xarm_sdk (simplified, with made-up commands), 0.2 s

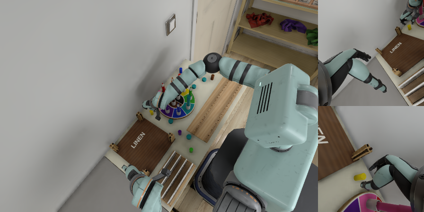R 621 22 803, 3 -14 -99, 97 26 0, 26, tips 12 12 105, 13 66 105, 5 36 62. L 397 329 1006, 0 0 -100, -100 0 0, 81, tips 13 10 103, 18 -89 104, 3 -90 105. Base. Camera 223 294 1684, 37 -32 -87, -80 -59 -12
right.set_servo_cartesian([621.4, 22.2, 802.9, -179.9, 8.1, 105.0])
right.set_gripper_position(277)
right.move_thumb(12.3, 12.2, 104.7)
right.move_index(13.0, 65.7, 105.3)
right.move_middle(5.5, 36.3, 62.2)
left.set_servo_cartesian([396.6, 329.3, 1005.6, 179.8, 0.1, -90.0])
left.set_gripper_position(850)
left.move_thumb(12.8, 10.4, 103.3)
left.move_index(17.8, -89.1, 104.2)
left.move_middle(3.4, -89.5, 105.2)
base.move(0.0, 0.0, 0.0)

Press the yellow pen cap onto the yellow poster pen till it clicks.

right.set_servo_cartesian([619.4, 22.7, 772.4, -179.8, 8.1, 105.1])
right.set_gripper_position(194)
right.move_thumb(12.9, 18.0, 104.7)
right.move_index(13.0, 60.8, 105.3)
right.move_middle(5.5, 36.3, 62.3)
left.set_servo_cartesian([396.8, 329.3, 1005.3, 179.8, 0.2, -90.0])
base.move(-0.1, 0.0, 0.0)
